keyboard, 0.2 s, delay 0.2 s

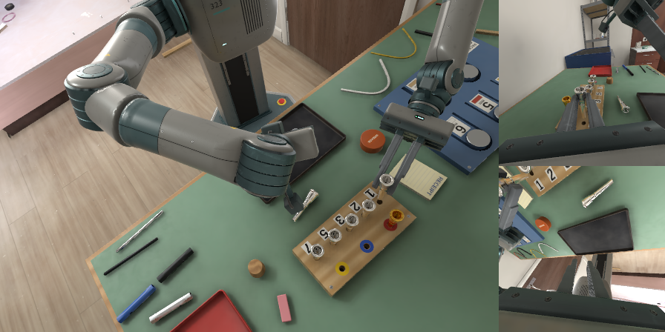R -13 562 383, 11 73 67, -98 19 -5, 24. L 175 625 283, -54 26 -80, -83 -1 56, 20. Camera 735, -15 86 49, 99 17 0

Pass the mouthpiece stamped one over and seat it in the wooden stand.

L> x20
